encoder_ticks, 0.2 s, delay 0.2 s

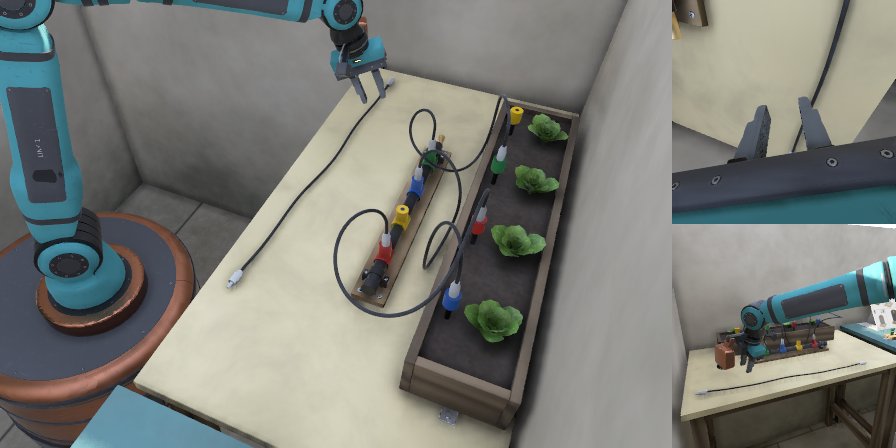R joints -32 7 101 -7 52 -65, 692 373 75, 35 11 -93, -92 -17 -36, 32. Camera 843 -642 762, -15 66 -74, 97 23 0
1680,2124,3192,1968,2641,1306,32

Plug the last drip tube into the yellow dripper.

1663,2197,3130,2266,2601,1378,32
